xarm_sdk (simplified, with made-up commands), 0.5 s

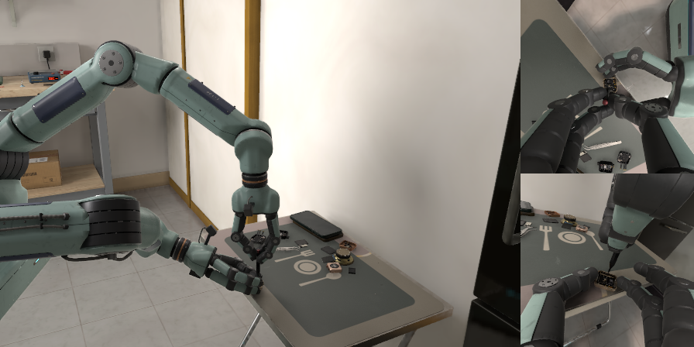R 703 126 24, 93 -12 -34, -4 -97 25, 45, tips 0 -27 177, 15 54 178, -15 27 182. L 714 132 94, 5 -5 -100, -99 15 -6, 0, tips 0 10 176, 15 -10 178, -15 1 175. Camera 708 -881 668, 1 94 -34, 100 0 2
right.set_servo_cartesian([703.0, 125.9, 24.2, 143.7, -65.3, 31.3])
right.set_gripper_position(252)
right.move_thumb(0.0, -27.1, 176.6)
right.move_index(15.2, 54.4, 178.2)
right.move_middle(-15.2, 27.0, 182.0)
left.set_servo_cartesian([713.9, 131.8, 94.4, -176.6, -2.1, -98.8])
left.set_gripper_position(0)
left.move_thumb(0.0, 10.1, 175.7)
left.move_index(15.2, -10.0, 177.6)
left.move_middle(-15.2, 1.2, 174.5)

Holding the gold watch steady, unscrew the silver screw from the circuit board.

right.set_servo_cartesian([703.1, 126.1, 23.7, 143.8, -65.3, 31.2])
right.set_gripper_position(171)
right.move_thumb(0.0, -19.1, 174.3)
right.move_index(15.2, 54.5, 178.1)
right.move_middle(-15.2, 14.9, 178.8)
left.set_servo_cartesian([720.1, 128.8, 93.6, -176.4, -2.5, -146.9])
left.move_thumb(0.0, -9.4, 166.3)
left.move_index(15.2, 16.5, 163.7)
left.move_middle(-15.2, 11.9, 168.8)
